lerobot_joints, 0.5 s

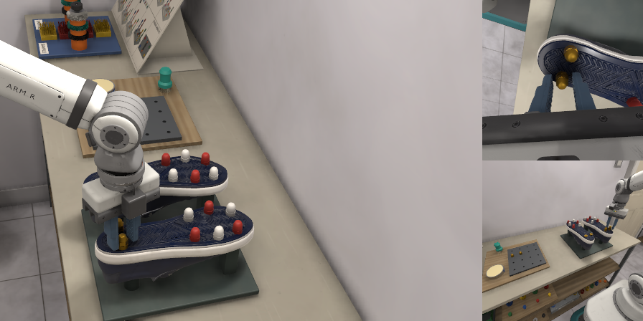R joints 21 -5 117 0 67 -134, 396 -129 936, 0 0 -100, 92 39 0, 26. Torso joints 294. Base. Camera 281 -868 1663, 30 74 -60, 95 -31 10
{"j1.pos": 21.0, "j2.pos": -5.0, "j3.pos": 117.5, "j4.pos": 0.0, "j5.pos": 67.4, "j6.pos": -133.7, "grip.pos": 23, "t1.pos": 294.3, "forward.pos": 0.0, "left.pos": 0.0, "turn_left.pos": 0.0}

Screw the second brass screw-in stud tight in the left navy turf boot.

{"j1.pos": 20.9, "j2.pos": -5.0, "j3.pos": 117.5, "j4.pos": -0.2, "j5.pos": 67.4, "j6.pos": -133.6, "grip.pos": 0, "t1.pos": 294.3, "forward.pos": 0.0, "left.pos": 0.0, "turn_left.pos": 0.0}
